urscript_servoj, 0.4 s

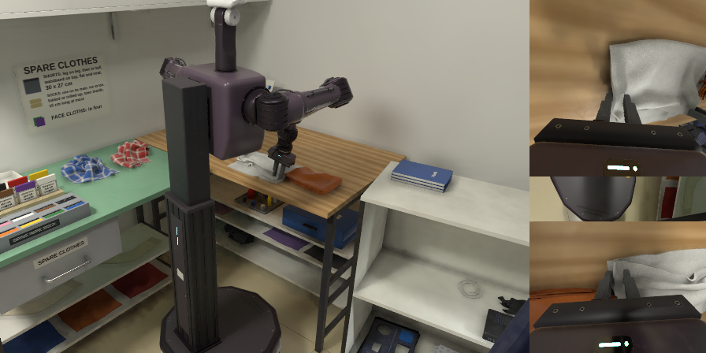R joints 94 1 -122 95 -46 4 -12, 373 88 834, -5 20 -98, -27 94 20, 20. L joints 89 83 -117 104 -53 11 -60, 391 365 840, 6 -33 -94, 18 -92 34, 20. Torso joints 752. Base. Camera -772 -1220 1661, 57 70 -43, 78 -63 2
servoj([1.6479, 0.0136, -2.1334, 1.6609, -0.8031, 0.0668, -0.2113]) # right
rq_move(208) # right
servoj([1.5557, 1.4550, -2.0393, 1.8098, -0.9241, 0.1862, -1.0395]) # left
rq_move(209) # left
set_torso([0.752])
set_base([0.000, 0.000, 0.0000])

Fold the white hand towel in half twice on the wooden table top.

servoj([1.6896, 0.0594, -2.1066, 1.7143, -0.8226, 0.0851, -0.2054]) # right
rq_move(189) # right
servoj([1.5881, 1.5003, -2.0067, 1.8209, -0.9972, 0.2057, -1.0644]) # left
rq_move(190) # left
set_base([0.000, 0.000, 0.0002])
